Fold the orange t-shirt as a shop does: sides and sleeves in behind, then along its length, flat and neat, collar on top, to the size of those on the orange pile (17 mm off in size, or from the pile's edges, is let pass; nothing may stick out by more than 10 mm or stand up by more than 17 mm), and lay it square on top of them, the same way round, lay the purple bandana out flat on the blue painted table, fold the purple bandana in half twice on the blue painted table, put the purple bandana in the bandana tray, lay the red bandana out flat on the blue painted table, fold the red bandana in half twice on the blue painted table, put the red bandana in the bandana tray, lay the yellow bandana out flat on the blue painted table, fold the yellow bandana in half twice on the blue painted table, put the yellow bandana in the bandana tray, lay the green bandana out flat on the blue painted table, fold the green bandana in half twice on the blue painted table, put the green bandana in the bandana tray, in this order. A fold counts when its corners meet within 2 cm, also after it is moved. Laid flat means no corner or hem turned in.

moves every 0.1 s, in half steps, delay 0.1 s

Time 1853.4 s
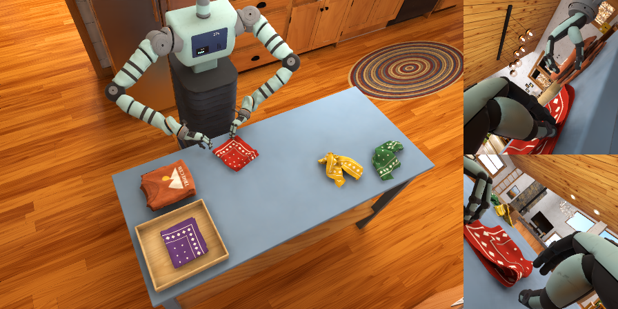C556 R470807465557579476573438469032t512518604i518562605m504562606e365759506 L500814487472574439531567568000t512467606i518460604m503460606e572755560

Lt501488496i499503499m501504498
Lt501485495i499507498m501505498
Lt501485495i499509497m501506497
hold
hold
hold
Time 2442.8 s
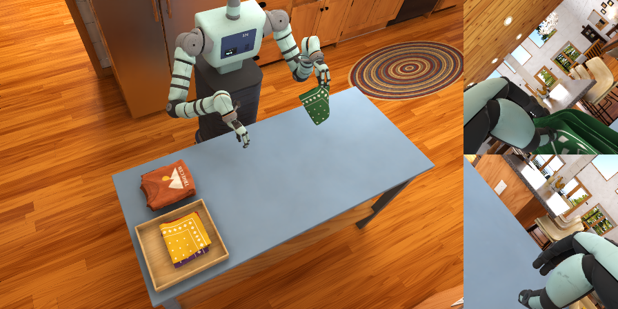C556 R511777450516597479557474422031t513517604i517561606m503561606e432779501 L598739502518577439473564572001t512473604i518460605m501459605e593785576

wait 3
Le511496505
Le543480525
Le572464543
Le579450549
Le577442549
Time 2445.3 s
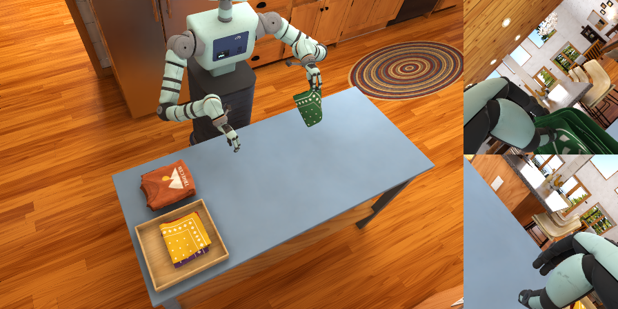C556 R499777443516597479557474422031t513517604i517561606m503561606e419779494 L586739494518577439473564572001t512473604i518460605m501459605e609760587

B504443500
B504439499
B504435499
B504433499
B504432500
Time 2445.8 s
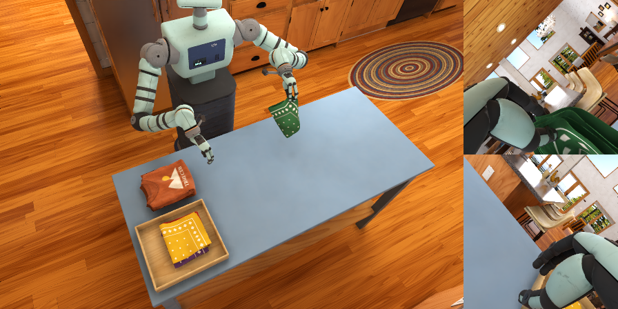C556 R470777427516597479557474422031t513517604i517561606m503561606e391779478 L557739478518577439473564572001t512473604i518460605m501459605e581760571

B504432500
B504433499
B504435499
B504438500
B504443500
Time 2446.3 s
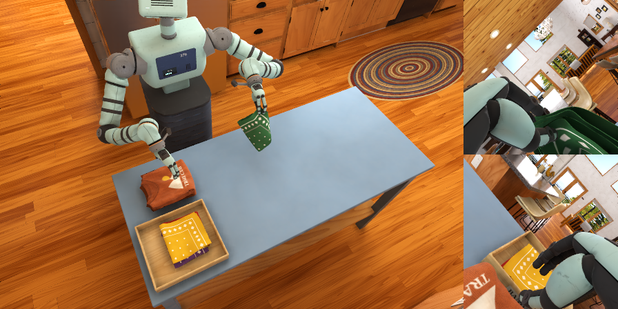C556 R437777408516596479557474422031t513517604i517561606m503561606e358779459 L524739459518577439474564572001t512473604i518460605m501459605e549760552

B503448499
B503454499
B503461500
B502469500
B501477500
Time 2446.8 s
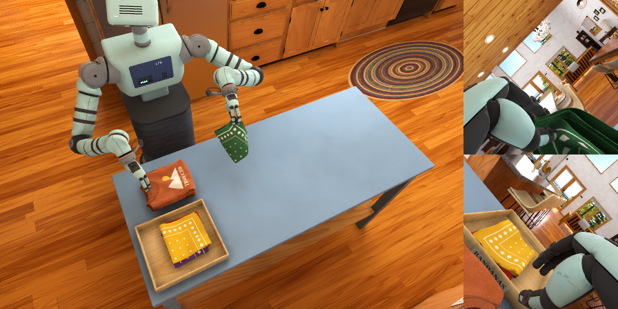C556 R412777394516596479557474422031t513517604i517561606m503561606e334779445 L499738445518577439474564572001t512473604i518460605m501459605e525760539

B501485500
hold
L505498505 B501497494
B504493484
B507487472
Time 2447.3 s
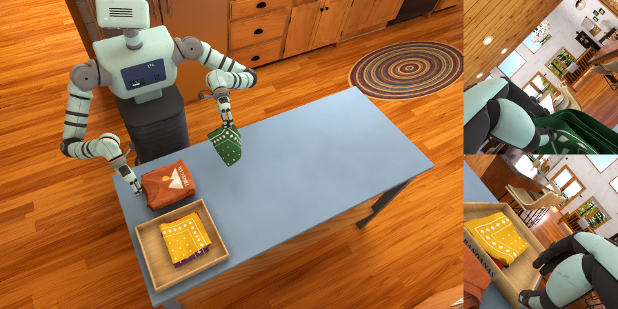C556 R406777390516596479556474421031t513517604i517561606m503561606e327779442 L493739441518577439474564572001t512473604i518460605m501459605e518760534

B510482460
B513477450
B515472441
B516469434
B516467429
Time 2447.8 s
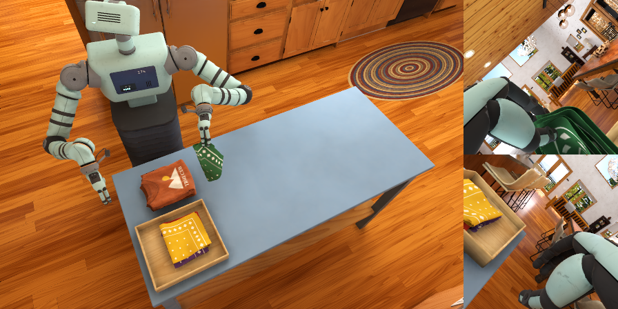C556 R374777380512597477542474413031t513517604i517561606m503561606e305779444 L469739415507577437486564576001t512473604i518460605m501459605e509760503

B517466426
B518465424
B518465425
B517467429
B515469434
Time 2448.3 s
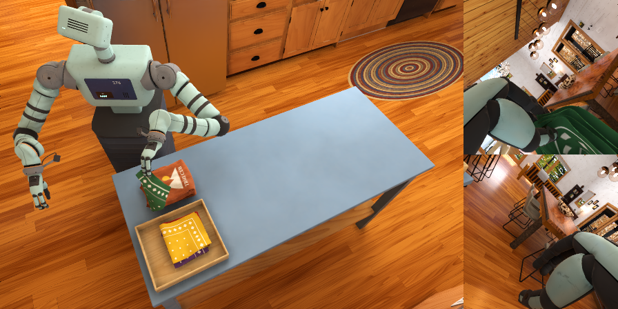C556 R318777375505597474516474405031t513517604i517561606m503561606e269779456 L418739383489577437508564577001t512473604i518460605m501459605e481760456

B514473441
B512477450
B510482461
B507487472
B504493484
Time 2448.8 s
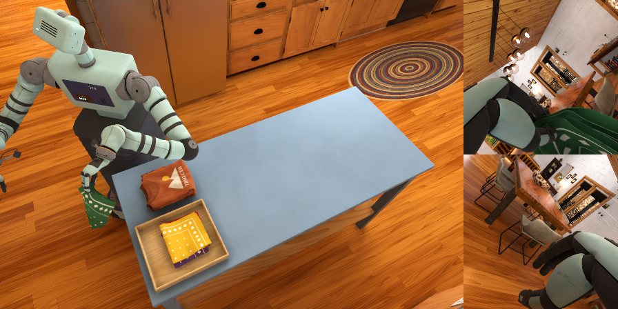C556 R275777382500596474496474404031t513517604i517561606m503561606e245779472 L375738368477577441524564573001t512473604i518460605m501459605e453760427

hold
hold
hold
hold
hold
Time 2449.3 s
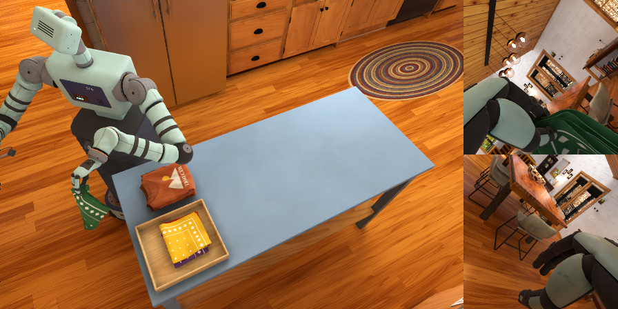C556 R271776384499596474493474404031t513517604i517561606m503561606e243779474 L370739367475577441526564572001t512473604i518460605m501459605e449760423

hold
hold
hold
hold
hold
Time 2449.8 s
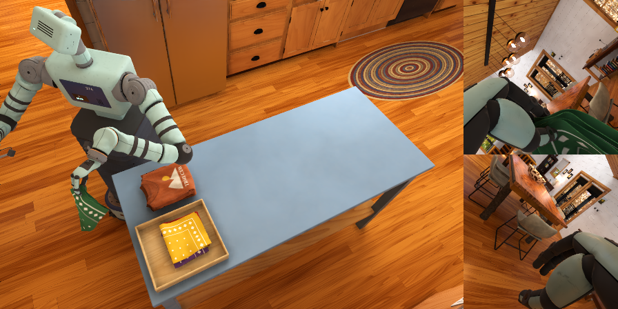C556 R270777384499597474493474404031t513517604i517561606m503561606e243779474 L370739367475577441526564572001t512473604i518460605m501459605e449760423

hold
hold
hold
hold
hold
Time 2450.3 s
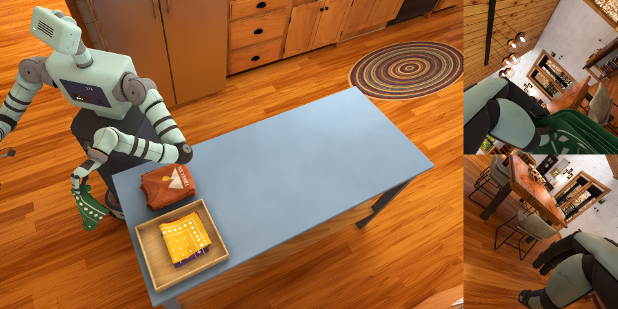C556 R270777384499597474493474404031t513517604i517561606m503561606e243779474 L370739367475577441526564572001t512473604i518460605m501459605e449760423

hold
hold
hold
hold
hold
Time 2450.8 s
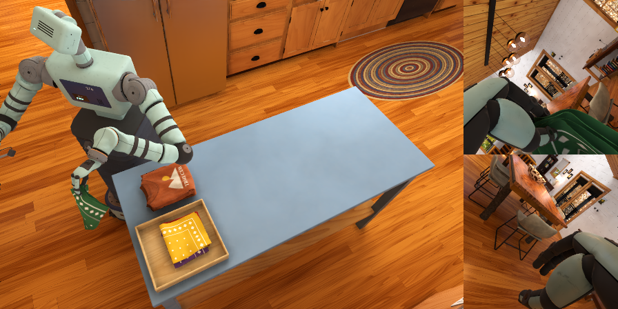C556 R270777384499597474493474404031t513517604i517561606m503561606e243779474 L370739367475577441526564572001t512473604i518460605m501459605e449760423

hold
hold
hold
hold
hold
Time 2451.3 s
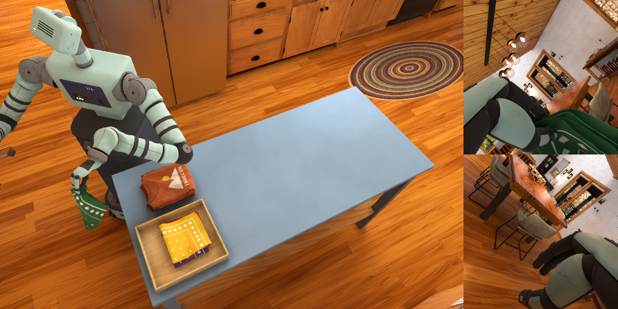C556 R270777384499597474493474404031t513517604i517561606m503561606e243779474 L370739367475577441526564572001t512473604i518460605m501459605e449760423

hold
hold
hold
hold
hold
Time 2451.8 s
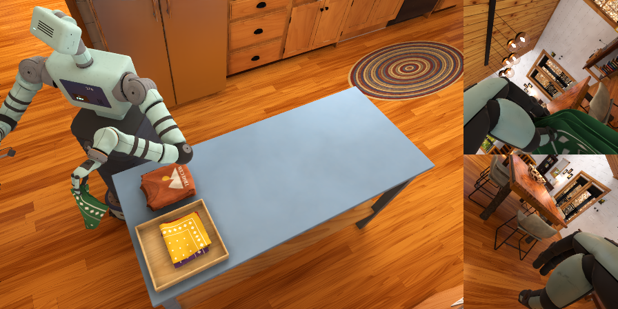C556 R270777384499597474493474404031t513517604i517561606m503561606e243779474 L370739367475577441526564572001t512473604i518460605m501459605e449760423

hold
hold
hold
hold
hold
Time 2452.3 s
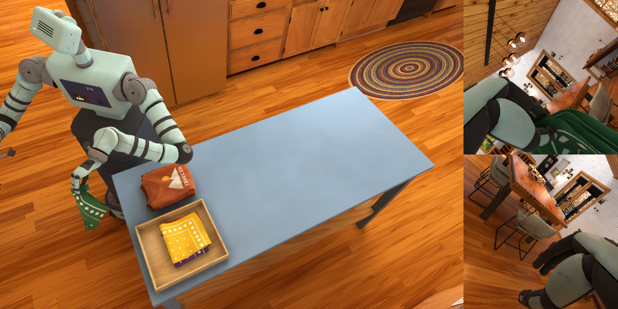C556 R270777384499597474493474404031t513517604i517561606m503561606e243779474 L370739367475577441526564572001t512473604i518460605m501459605e449760423

hold
hold
hold
hold
L502498498
L507498493
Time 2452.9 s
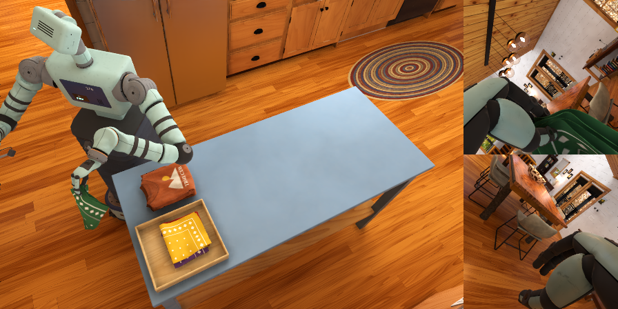C556 R270777384499597474493474404031t513517604i517561606m503561606e243779474 L370739367475577441526564572001t512473604i518460605m501459605e449760423

L512498486498500500500
L516498480
L521498471496498500500
L526500465
L527500460496498500500
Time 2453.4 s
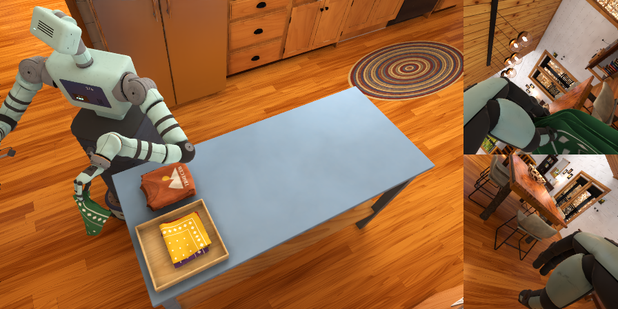C556 R270777384499597474493474404031t513517604i517561606m503561606e243779474 L374739360475576440525565571001t512473604i518460605m501459605e451760425

L529500458496498500500
L535502453496498500500
L536502451494498501500
L534500451
L534500451496498499500
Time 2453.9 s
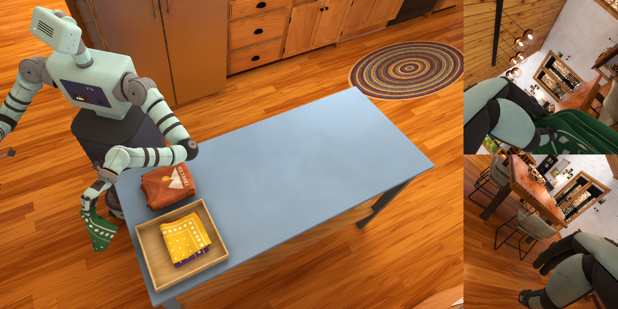C556 R270777384499597474493474404031t513517604i517561606m503561606e243779474 L383740347475573437524568569001t512473604i518460605m501459605e454759427

L535502453494498499500
L535502455
L533502458496498500500
L531500460496498500500
L530500464496498500500
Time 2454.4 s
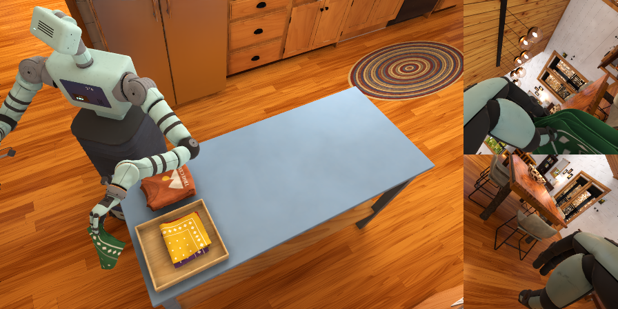C556 R271777384499597474493474404031t513517604i517561606m503561606e243779474 L393742333477571434523570567001t512473604i518460605m501459605e455757427

L530500466
L530502466496500500500
L532502466
L534502466498498502500
L536502465496498502500
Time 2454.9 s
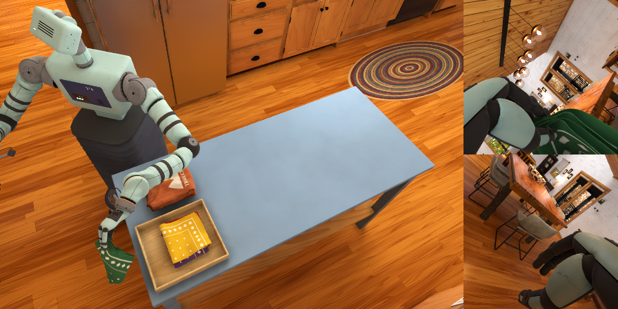C556 R271777384499597474493474404031t513517604i517561606m503561606e243779474 L401743323476569432523572566001t512473604i518460605m501459605e456754426

L536502467
L534502468
L534504470498498500500
L535504471496498500500
L533504472
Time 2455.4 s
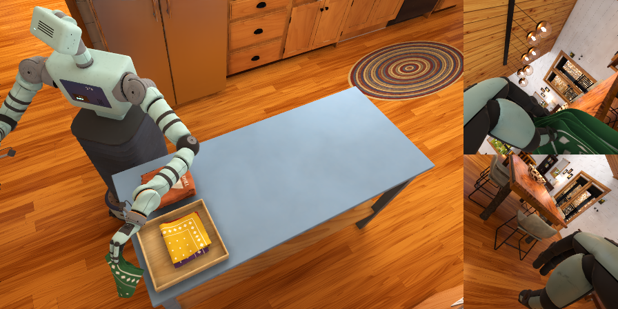C556 R271777384499597474493474404031t513517604i517561606m503561606e243779474 L412745313476568430521574564001t512473604i518460605m501459605e456749424

L531502474498500500500
L529504476498500500500
L528504478498500500500
L526504483498498500500
L524504485498498500500
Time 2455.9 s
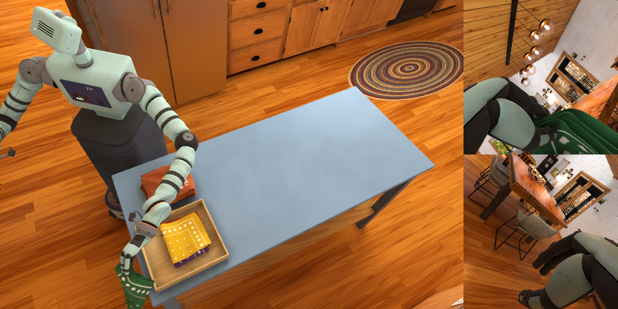C556 R271777384499597474493474404031t513517604i517561606m503561606e243779474 L420747305476566429521575563001t512473604i518460605m501459605e455740421

L520506485
L517510488498500500500
L517516490
L517516490498500500500
L515516492
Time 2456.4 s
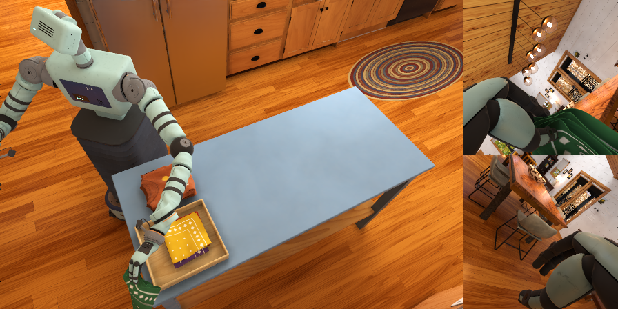C556 R271777384499597474493474404031t513517604i517561606m503561606e243779474 L426751300476565428520576562001t512473604i518460605m501459605e451745418

L513516492
L511514495
L509512495498500500500
L506508497
L502504500
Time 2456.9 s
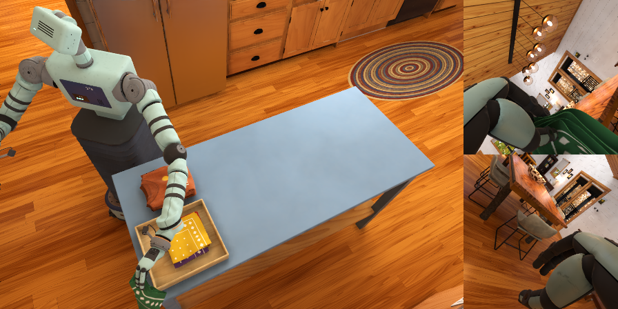C556 R271777384499597474493474404031t513517604i517561606m503561606e243779474 L430756298475564428520576561001t512473604i518460605m501459605e444751416

hold
L500496504
hold
hold
hold
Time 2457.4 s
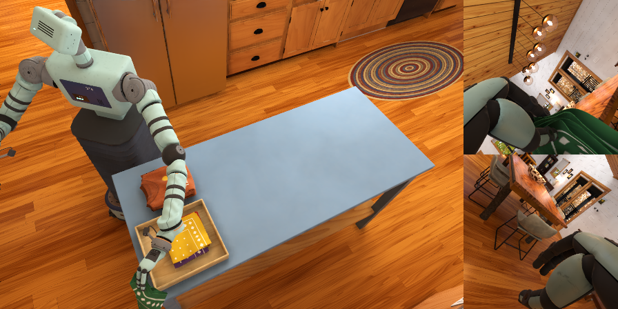C556 R271777384499597474493474404031t513517604i517561606m503561606e243779474 L430757297475564428520576561001t512473604i518460605m501459605e443752415

hold
L497494504
L497492506
hold
hold
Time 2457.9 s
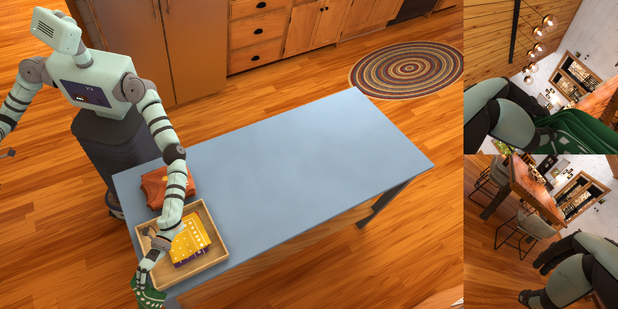C556 R271777384499597474493474404031t513517604i517561606m503561606e243779474 L430757297476564427520577561001t512473604i518460605m501459605e443752415

hold
hold
hold
hold
hold
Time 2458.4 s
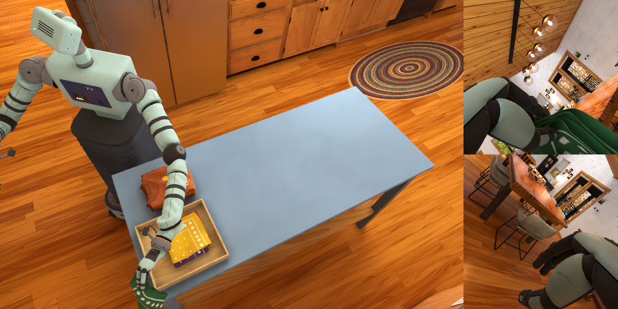C556 R271777384499597474493474404031t513517604i517561606m503561606e243779474 L430757297476564428520576561001t512473604i518460605m501459605e443752415

hold
hold
hold
hold
L496502502
L496510502
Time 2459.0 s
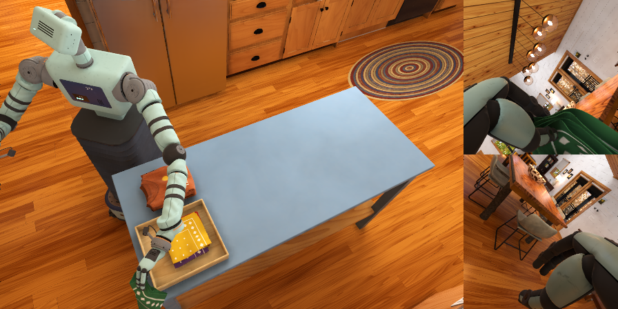C556 R271777384499597474493474404031t513517604i517561606m503561606e243779474 L430757297476564428520576561001t512473604i518460605m501459605e443752415

L496520502
L496530502498500500500
L494540503
L494546503498498498500
L494548503
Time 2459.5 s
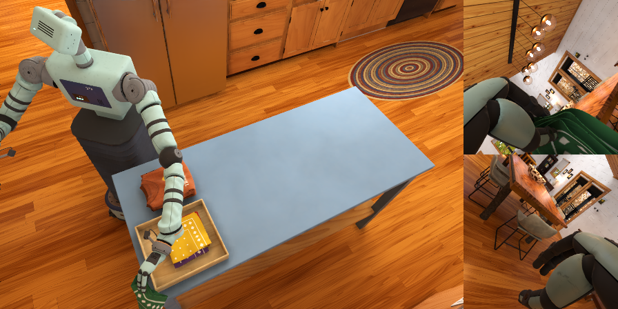C556 R271777384499597474493474404031t513517604i517561606m503561606e243779474 L429766297476564427520577561001t512473604i518460605m501459605e439756415

L494550503498500500500
L494548503496500500500
L494544503
L494536503
L497528504498500500500
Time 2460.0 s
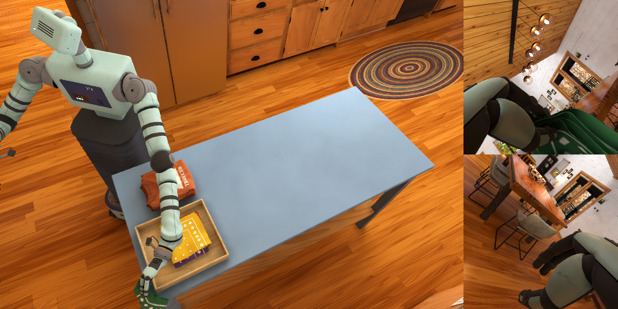C556 R271777384499597474493474404031t513517604i517561606m503561606e243779474 L428780297476562425520578559001t512473604i518460605m501459605e431760413

L499522508
L501514512502500500500
L506510517
L509510523
L507510527502500500500
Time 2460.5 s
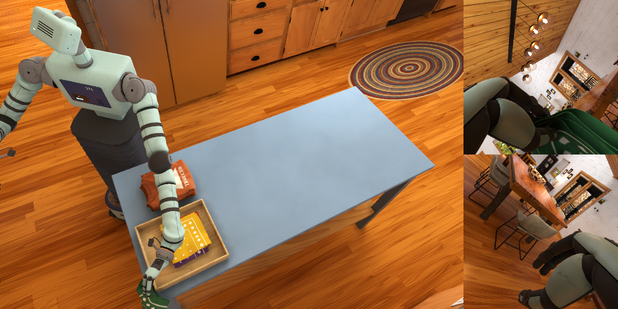C556 R270777384499597474493474404031t513517604i517561606m503561606e243779474 L429786299476562426520578559001t512473604i518460605m501459605e429761412

L510510531
L512508533
L512506533500500498500e530524533
L512504531502500498500
L512504531502500500500
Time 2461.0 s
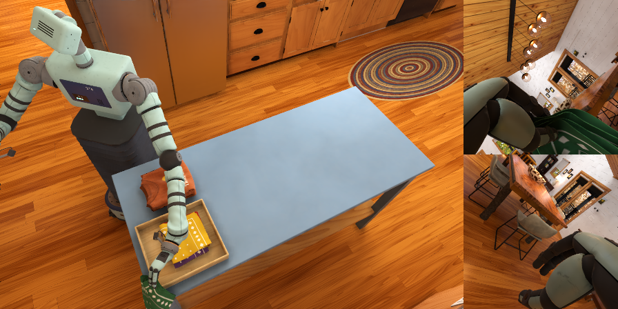C556 R271777384499597474493474404031t513517604i517561606m503561606e243779474 L432790306477564426520577560001t512473604i518460605m501459605e436771422

L510502531502500500500
L508502529
L510502529502500500500
L510500531504500500500
L510500533
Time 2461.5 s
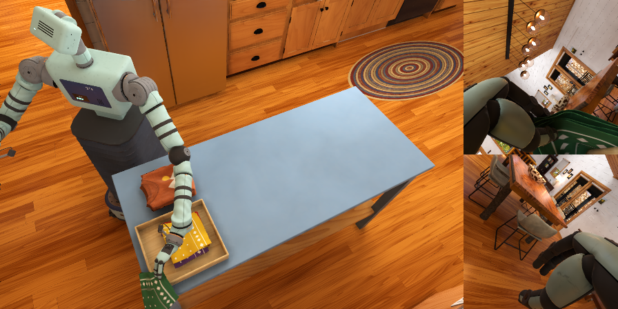C556 R271777384499597474493474404031t513517604i517561606m503561606e243779474 L435792314477566428520575562001t512473604i518460605m501459605e444774430

L510500533502500500500
L508500533504502500500
L508500533504502498500
L508500531504500498500
L508500531504500500500
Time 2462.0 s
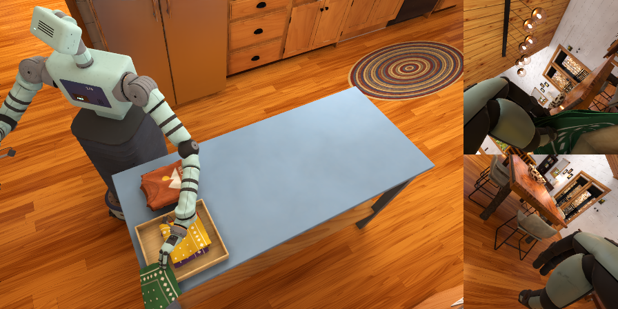C556 R271777384499597474493474404031t513517604i517561606m503561606e243779474 L438793322478568431522573565001t512473604i518460605m501459605e453775439

L510500533504500500500
L510500533504500498500
L508500535506500497500
L509500537506500499500
L508500533504502500500
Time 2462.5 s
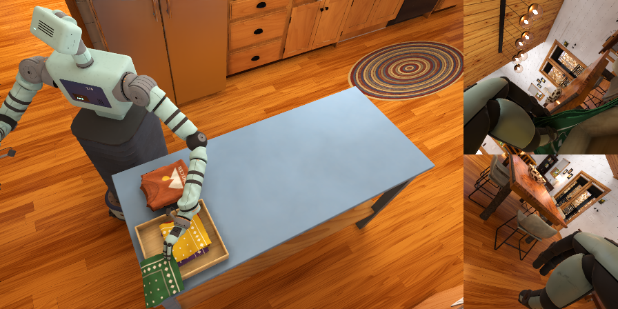C556 R271777384499597474493474404031t513517604i517561606m503561606e243779474 L441794331479572434523569568001t512473604i518460605m501459605e461771447

L508498529504502500500
L507498523504500500500
L504498516
hold
hold
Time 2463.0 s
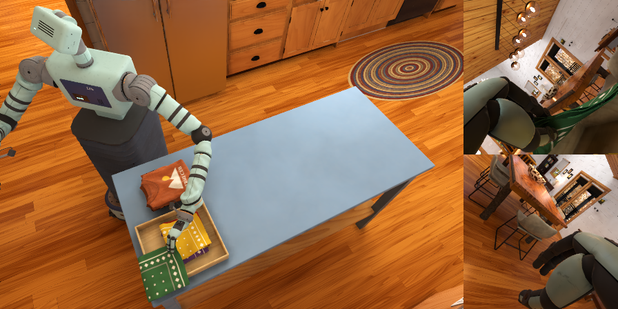C556 R271777384499597474493474404031t513517604i517561606m503561606e243779474 L443795337479574436523567570001t512473604i518460605m501459605e466768453

L498494502
hold
hold
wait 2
L501496506502500498500
L501496510
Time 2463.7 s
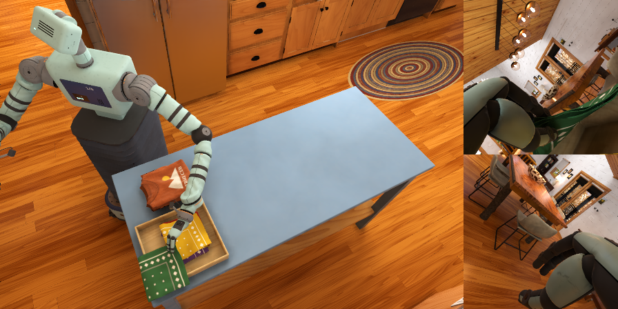C556 R271777384499597474493474404031t513517604i517561606m503561606e243779474 L443795337479574436523567570001t512473604i518460605m501459605e466768453

L504498518502500500500
L505498524504500500500
L505498528506500497500
L508498529506500497500
L508498529506500499500
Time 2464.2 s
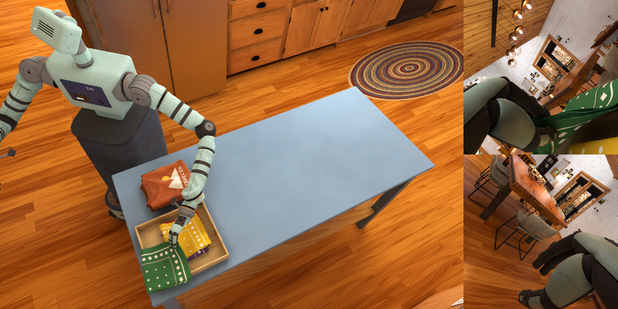C556 R271777384499597474493474404031t513517604i517561606m503561606e243779474 L444796343481577439524564573001t512473604i518460605m501459605e471763456

L506500532506502499500
L508500529506502497500
L507498527506500497500
L505498526
L505500526504500500500
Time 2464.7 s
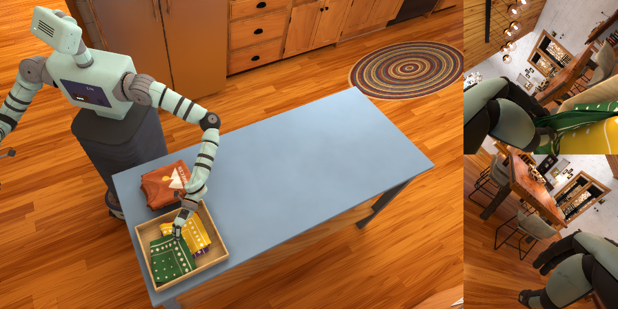C556 R271777384499597474493474404031t513517604i517561606m503561606e243779474 L447796350482580443525560576001t512473604i518460605m501459605e475756461

L507502525506500499500
L507502525506500497500
L505502528506500497500
L505504528506500497500
L507504523506500499500
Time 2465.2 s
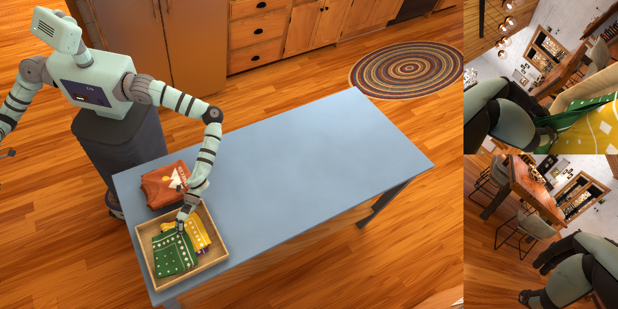C556 R271777384499597474493474404031t513517604i517561606m503561606e243779474 L449798357483583447526555579001t512473604i518460605m501459605e478751465

L507504521506500499500
L505502522
L504500518504500498500
L503500512
L501500508
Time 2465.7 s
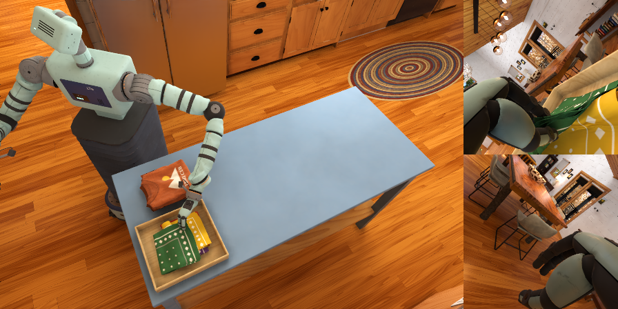C556 R271777384499597474493474404031t513517604i517561606m503561606e243779474 L451800362484586451527551581001t512473604i518460605m501459605e480747468

L499498506
hold
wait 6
L498500500
L498502500
L496504500
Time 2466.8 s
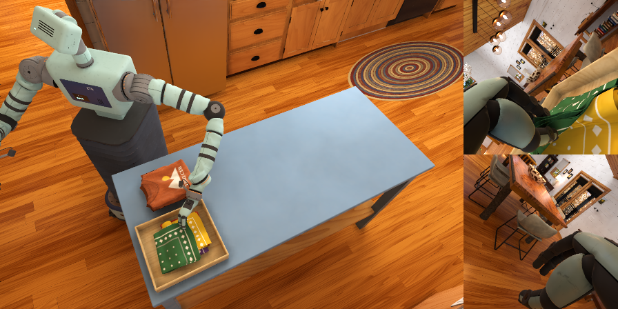C556 R271777384499597474493474404031t513517604i517561606m503561606e243779474 L451800363484586451527551582001t512473604i518460605m501459605e480747468

L496506500
L496506500
L494504499
L494500499
L494498499
